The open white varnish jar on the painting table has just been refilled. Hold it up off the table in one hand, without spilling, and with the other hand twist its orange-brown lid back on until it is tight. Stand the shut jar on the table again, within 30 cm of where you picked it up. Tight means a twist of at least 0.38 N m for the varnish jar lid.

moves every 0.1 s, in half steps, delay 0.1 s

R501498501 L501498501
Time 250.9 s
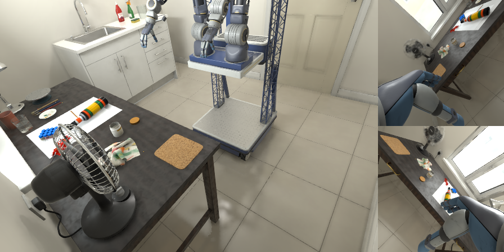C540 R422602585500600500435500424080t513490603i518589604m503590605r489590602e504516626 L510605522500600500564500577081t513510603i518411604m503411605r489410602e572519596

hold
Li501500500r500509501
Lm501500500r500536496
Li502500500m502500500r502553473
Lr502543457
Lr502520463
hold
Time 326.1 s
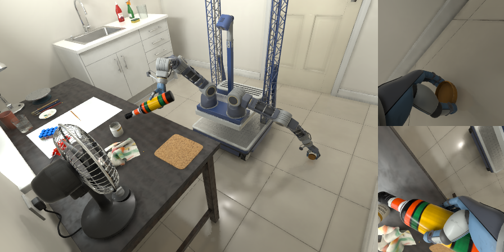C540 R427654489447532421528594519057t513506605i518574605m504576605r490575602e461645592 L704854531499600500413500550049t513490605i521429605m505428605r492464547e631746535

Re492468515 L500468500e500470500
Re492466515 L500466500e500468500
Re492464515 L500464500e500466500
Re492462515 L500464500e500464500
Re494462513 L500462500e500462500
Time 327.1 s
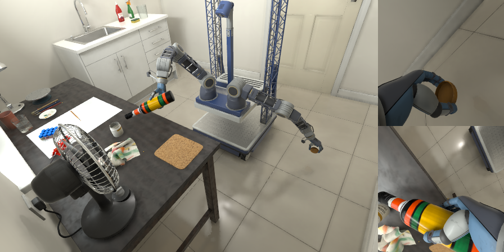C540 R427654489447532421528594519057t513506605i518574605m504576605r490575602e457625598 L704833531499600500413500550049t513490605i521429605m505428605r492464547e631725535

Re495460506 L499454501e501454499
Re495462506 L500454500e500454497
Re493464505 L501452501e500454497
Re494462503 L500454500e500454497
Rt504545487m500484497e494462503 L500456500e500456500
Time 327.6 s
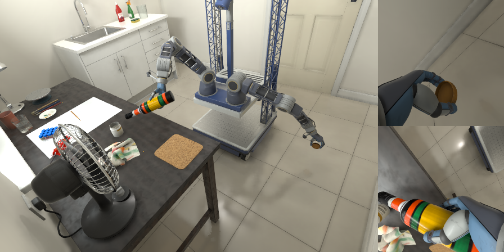C540 R427654489447532421528594519057t513506605i518574605m504576605r490575602e455615599 L704820531499600500413500550049t513490605i521429605m505428605r492464547e631713534

Re493462502 L500456500e500458500
Re494462500 L501456501e500458500
Re496462499 L500458500e500458500
Re494464497 L500458500e500458500
Re494464497 L500456500e500458500
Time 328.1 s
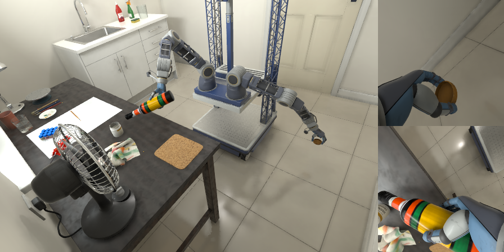C540 R427654489447532421528594519056t514506605i518574605m504576605r490575602e453605599 L704809531499600500413500550049t513490605i521429605m505428605r492464547e631701534

Re494464497 L501458501e500458500
Re496464496 L501458501e500460500
Re496464496 L499460501e500460500
Re494464495 L500458500e500458500
Re495464493 L500458500e500458500
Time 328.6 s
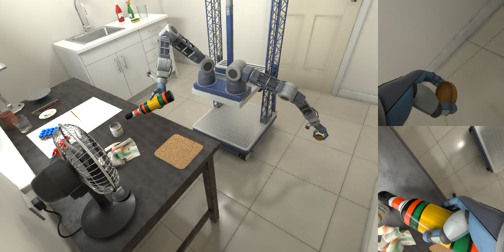C540 R427654489447532421528594519056t514506605i518574605m504576605r490575602e452595597 L704798531499600500413500550049t513490605i521429605m505428605r492464547e631690534

Rt501545487e495466493 L501458501e500460500
Re495468493 L500460500e500462500
Re495468493 L500460500e500462500
Re497466492 L500462500e499464501
Re495466490 L501464501e500466503
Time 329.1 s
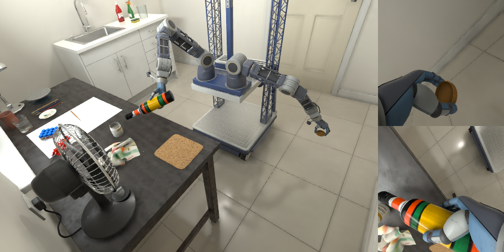C540 R427654489447532421528594519056t514506605i518574605m504576605r490575602e451586595 L704787531499600500413500550049t513490605i521429605m505428605r492464547e631679534

Re497466489 L501468501e500468506
R502496504e497472492 L500470503e500470503
Re497476492 L499472501e500472500
Re498480493 L500472500e499474499
R501494501e498480493 L500474500e500476500
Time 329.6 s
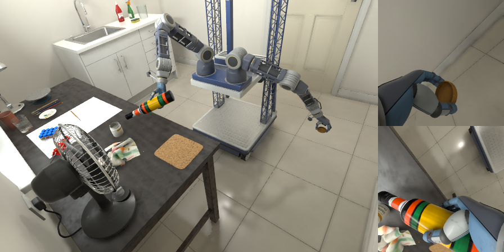C540 R427654489447532421528594519056t514506605i518574605m504576605r490575602e450579592 L704779531499600500413500550049t513490605i521429605m505428605r492464547e631671535

Re498484493 L499478501e500478500
Re500486494 L499480501e500480500
Re500488494 L500482500e500484500
L501484501e500486500
L501488501e501490501
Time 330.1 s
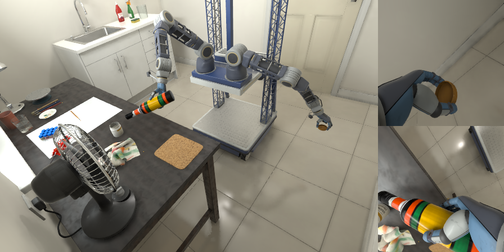C540 R427654489447532421528594519056t514506605i518574605m504576605r490575602e449575590 L704774531499600500413500550049t513490605i521429605m505428605r492464547e631666535

L501490501e500490500
R500494503 L500492500e499492499
hold
Rt500545487r501493499
Lt506456484m499523493
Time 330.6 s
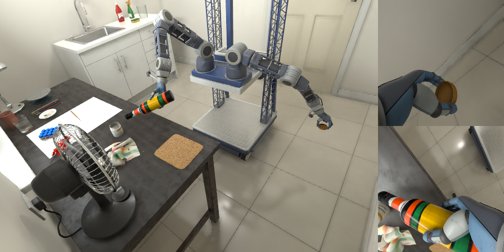C540 R427654489447532421528594519056t513506605i518574605m504576605r490575602e449574590 L704773531499600500413500550049t513490605i521429605m505428605r492464547e631665535

hold
hold
R493492507503496503500 L490490488500496500500
R486490512507494507500 L479480473499492501500
R475488518512492511500 L467472456496488502500t501456483m501522494
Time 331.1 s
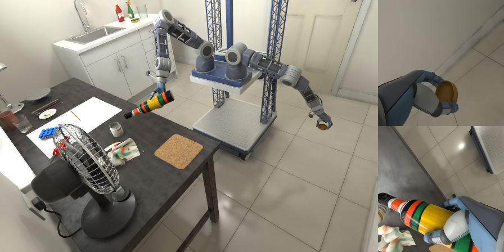C540 R426653490448533421526594522057t512506605i518574605m504576605r490575602e448574591 L701771528499600499412499547049t516490605i520429605m504429605r492464547e630662531

R467486521516490515500 L456464444494484503500
R459484525519488517500t504545487m500484497r501492500 L447456433495482506500
R457482526521486519500 L443452429496480507500
R455484526521486519500 L439450428496482507500e452438437
R452486524521486519500 L437448429495484509500e452436446
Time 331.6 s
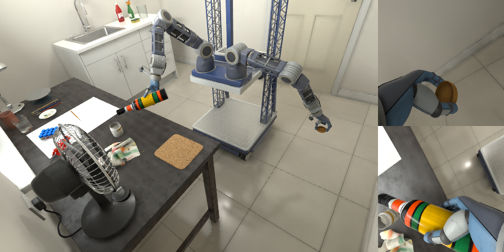C540 R415650496452539422507591541056t512506605i518574605m503576605r490575602e447575594 L687760510495600494405497532049t514490605i520429605m505428605r492464547e619647514

R449488524521486519500 L439448431493486510500
R452490524521486519500 L437446432493486510500
R450490522521486519500 L436446434495488512500
R449490521521488519500 L435444435496490513500
R449492521521488519500 L435444438495490514500
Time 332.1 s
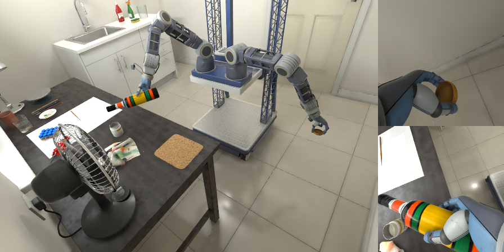C540 R401648502455547424485580558056t512506605i518574605m503576605r490575602e445576594 L669745491486598488403489520049t514490605i520429605m506428605r492464547e609628506

R450492519521486519500 L435444438495492514500
R450492519521486519500 L433444439495494514500
R449492521522486520500 L431442442494494516500
R448494518522486520500t505545487 L431442445494494516500
R448496518521486519500 L431442445495496517500
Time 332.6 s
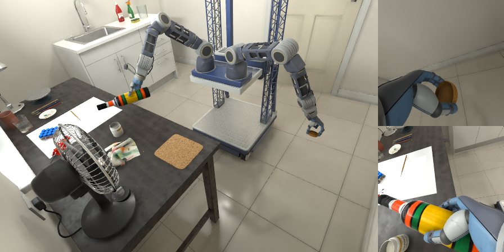C540 R387648507455554429463562569056t512506605i518574605m503576605r490575602e443578593 L650730474474595481404477515049t514490605i520429605m506428605r492464547e604609507

R448496518521486519500 L430442447494498519500
R447496520521486519500 L430440450494498519500
R446496518521486519500 L427440453495500520500
R447498517521486519500 L426440454495500520500
R447498514521486519500 L426440457494500522500
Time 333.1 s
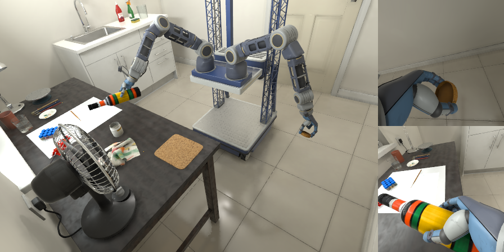C540 R372648511455560434445539573056t513506605i518574605m503575605r490575602e441582592 L630714460458588476409461515049t514490605i520429605m506428605r492464547e603595513

R447498514521486519500 L423442457494502522500
R446500515521486519500 L423442460495504523500t502456484e517474532
R446502515521488519500 L422442464495504523500e520480529
R446500515519488520500 L422442467495504523500
R447502514521486519500 L419442467494506524500
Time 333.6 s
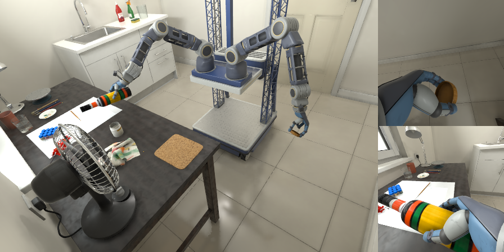C540 R356649514452564440430513571056t513506605i517574605m503575605r490575602e438587589 L608698448441576474420444519049t512490605i521429605m506428605r492464547e606587521

R444504514522486520500e481532497 L418442469494508524500
R445504513522486520500e480534495 L417442473496508526500
R444506511521486519500e483534492 L415444474494508527500
R444506511521486519500e485534489 L415444477494508527500
R444512511521486519500 L414446481497510527500
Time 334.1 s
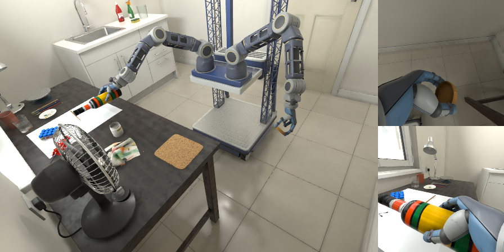C540 R341652517448567447422486560056t513506605i517574606m503575605r490575602e433596587 L584683440423558476437428528049t512490605i521429605m506428605r492464547e609586525

R444512508521486519500 L411448484497512527500
R441516506521486519500 L409448487496512529500
R441518503521486519500 L409448490496512529500
R448522501518488516500 L409450493496512529500
R456526498513490515500 L408452497497514530500
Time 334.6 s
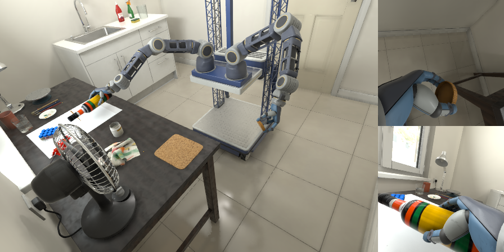C540 R324658518443568453419462545056t514505605i517574606m503575605r490575602e429611583 L558668437408536483461415536049t512490605i521429605m506428605r492464547e611589524

R470524494509494511500 L407452502497514530500t505456484i497524495e515534487
R481518494506496505500 L407454502497514530500
R491510495t502545487r500493500 L405456506497516530500
R497506497 L403458509497516530500
L404458513497516530500
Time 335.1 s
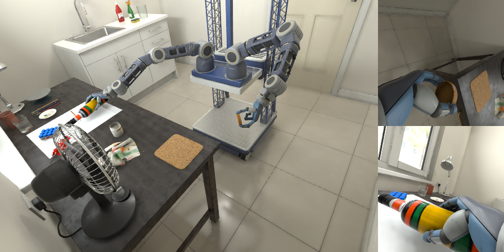C540 R319663516441567455419456540056t514505605i517574606m503575605r490574602e428622580 L532655438400509497491410542049t512490605i520429605m506428605r492464547e613599519

R501496501 L403460515497518530500
L402462519499518531500
L401464523499518531500
L404466526500518530500e481564461
L404468529500518530500
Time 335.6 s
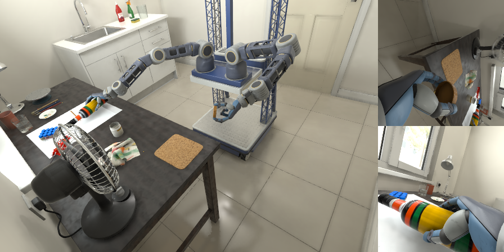C540 R319663516441567455419456540056t514505605i517574606m503575605r490574602e428622580 L505645443403481514523412542049t512490605i520429605m506428605r492464547e609613509

L402470530500518530500
L402470533500520530500
L401472537500520530500
L403474541501520528500
L404476543501520528500
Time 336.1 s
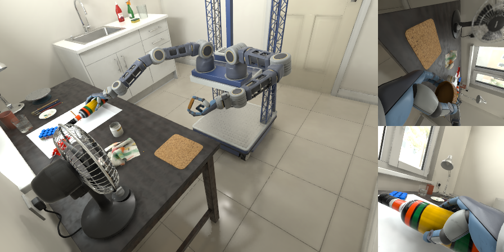C540 R319663516441567455419456540056t514505605i517574606m503575605r490574602e428622580 L478636453416455531554423534049t512490605i520429605m506428605r492464547e596630498

Rt501545487 L403478544501520528500e423576468
L403480547501520528500
L405480548501520528500
L405482551503520527500
L405484554503522527500t506456484
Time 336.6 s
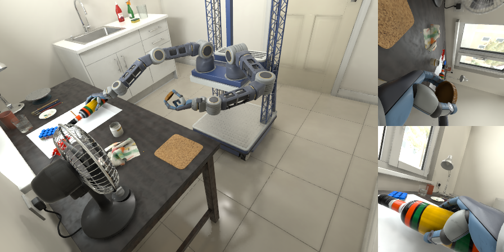C540 R319663516441567455419456540056t512505605i517574606m503575605r490575602e428622580 L452631466438435544577440520049t512490605i520429605m506428605r492464547e573648491

L406484555503522527500
L407486558503520524500e386548507
L408488560503520524500
L411490559504520525500
L420490555504518522500
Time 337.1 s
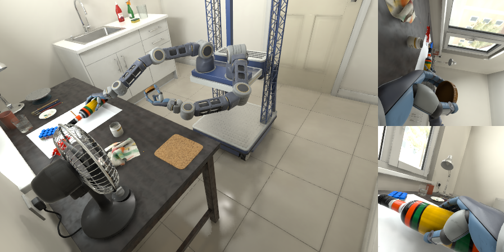C540 R319663516441567455419456540056t512505605i517574606m503575605r490575602e428622580 L427627481465422552592460502049t515490605i520429605m506428605r492464547e541660493

L434494548504516517500
L452494538502512513500t502456484
L466494526502508510500
L480496517500504506500
Rt504546487 L489498512500502503500
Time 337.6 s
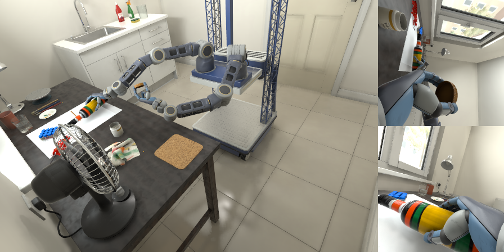C540 R319663516441567455419456540056t512505605i517574606m503575605r490575602e428622580 L414626490479418554595470492049t514490605i520429605m506428605r492464547e523661499

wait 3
L501496501
hold
R503494500
L503496503
R504496501
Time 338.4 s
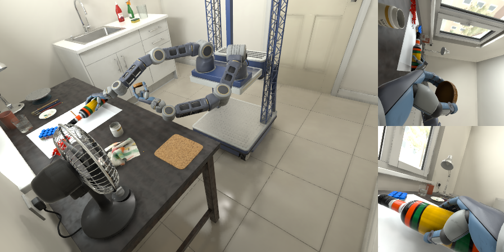C540 R319663516441567455419456540056t512505605i517574606m503575605r490575602e428622580 L414626491480418554595471491049t514490605i520429605m506428605r492464547e523661499

R504496501
hold
R501496501
R500500500499502501500
R500506500496504502500
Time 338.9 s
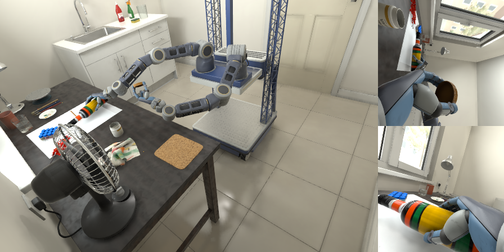C540 R319664516441567455420456541056t512505605i517574606m503575605r490574602e428623579 L414626491480418554595471491049t514490605i520429605m506428605r492464547e523661499

R500510500
R499512501499502501500
R499510501
R501504501
R503500503t505546487
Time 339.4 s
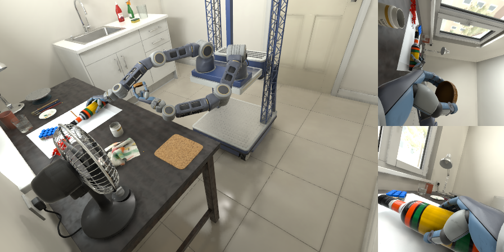C540 R319667516440566455421456542056t512505605i517574606m503575605r490575602e428627578 L414626491480418554595471491049t514490605i520429605m506428605r492464547e523661499

R503500503
R501498501
hold
hold
Lt502456484
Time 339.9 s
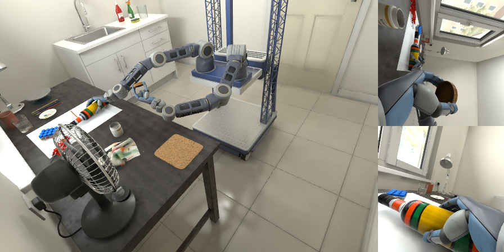C540 R319668516440566455421456542056t513505605i517574606m503575605r490574602e428627578 L414626491480418554595471491049t514490605i520429605m506428605r492464547e523661499

hold
hold
hold
R502496504
hold
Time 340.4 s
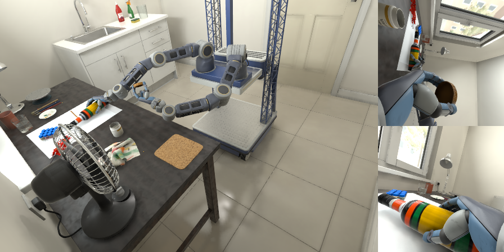C540 R319668516440566455421456542056t513505605i517574606m503575605r490574602e428627578 L414626491480418554595471491049t512490605i520429605m506428605r492464547e523661499

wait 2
R501496501t501525497i499487499m500492499r500497500
Rt500501500i500499500m500499500r500499500
Rt500498500i500502500m500502500r500502500
Rt500497499i500505500m500505500r500505500
Rt501489498i500511500m500511500r500509500 Lt505456484
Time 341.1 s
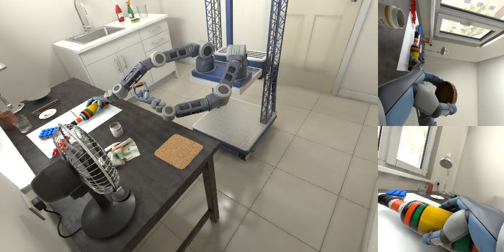C540 R318668516439565455421456543061t513501605i517575606m503576605r489575602e428627578 L414626491480418554595471491049t512490605i520429605m506428605r492464547e523661499

Rt500484497i500513499m500513500r500514500
Rt500489499
Rt499497500i500503499m500503500r500505500
hold
Rt500502501
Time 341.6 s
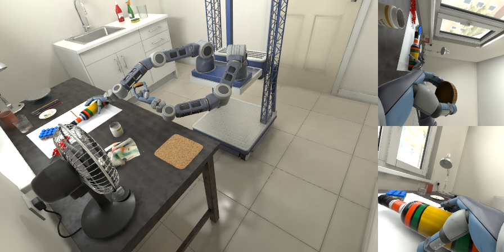C540 R318668516439565455421456542080t513488603i517588605m503589605r489590602e428627578 L414626491480418554595471491049t512490605i520429605m506428605r492464547e523661499

hold
hold
hold
Rt500501500
Lt506456484
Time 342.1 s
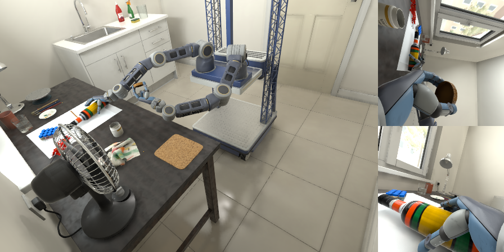C540 R318668516439566455421456542080t513490603i517588605m503589605r489589602e428627578 L414626491480418554595471491049t512490605i520429605m506428605r492464547e523661499

hold
hold
R510482498
R520464496
R530444500
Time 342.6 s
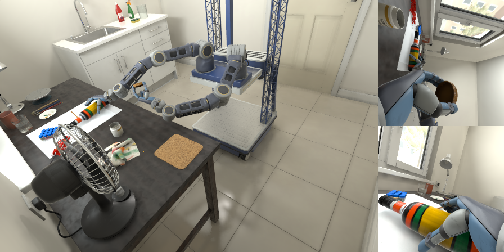C540 R320664515439565455421456543080t513491603i517588605m503589605r489589602e428622578 L414626491480418554595471491049t514490605i520429605m506428605r492464547e523661499

R540432501501498499500
R549430491507490498500
R554436476513478495500
R562438464517466494500
R570438461520460493500
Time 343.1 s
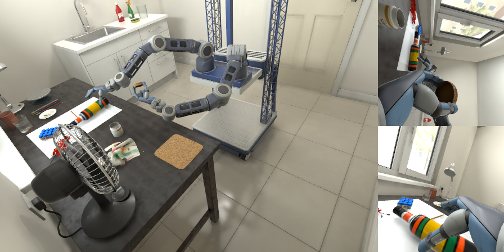C540 R334647511448571452414455526080t513491603i517588605m503589605r489589602e433599584 L414626491480418554595471491049t514490605i520429605m506428605r492464547e523661499

R576440464521456495500
R581444468521454495500e528432528
R584448473518452495500
R588450477517452496500
R591454483514452499500
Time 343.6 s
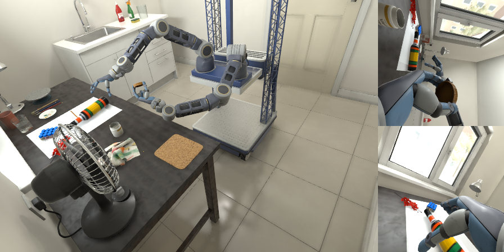C540 R357633502473582449411458479080t513491603i517588605m503589605r489589602e443580591 L414626491480418554595471491049t514490605i520429605m506428605r492464547e523660499

R594456486511450499500
R594460491508448500500
R596460493504448501500
R593464496503448503500e520472532
R592464497500446503500e518476525
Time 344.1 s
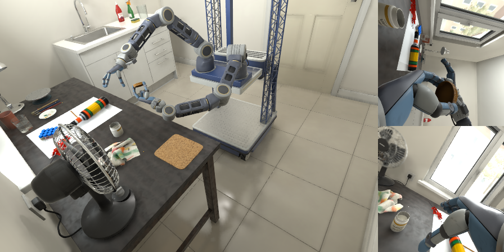C540 R383623499497585448433460438080t513491603i517588605m503589605r489589602e452568598 L414626491480418554595471491049t514490605i520429605m506428605r492464547e523660499

R591462499496446504500 Lt503455484
R585462504495450506500
R575464506493456505500 L501498501
R564468507493462505500
R546476506493472505500
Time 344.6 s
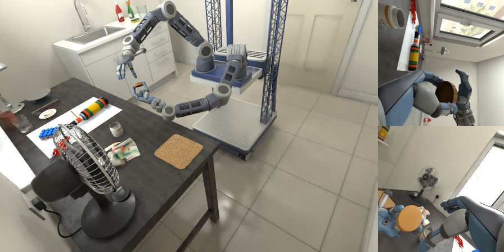C540 R405613499516583447468454418080t513491603i517588605m503589605r489589602e455564605 L414626491480418554595471491049t513490605i520429605m506428605r492464547e523660499

R531484507494482503500
R520490505497488500500
R511492502500492500500
R506496503
hold
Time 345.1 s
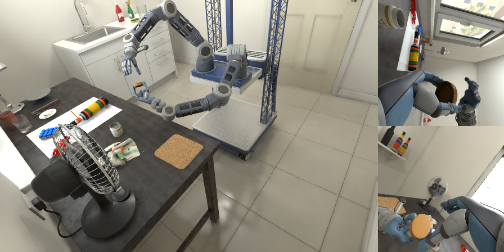C540 R410611500520582447477451416080t513491603i517588605m503589605r489589602e455563606 L414626491480418554595471491049t513490605i520429605m506428605r492464547e523660499

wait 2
Ri501501500
Rm501500500r500493501
Rt500499500i502501500r500470497
Ri502501500m502501500r502448475
Rr502456458
Rr503478459
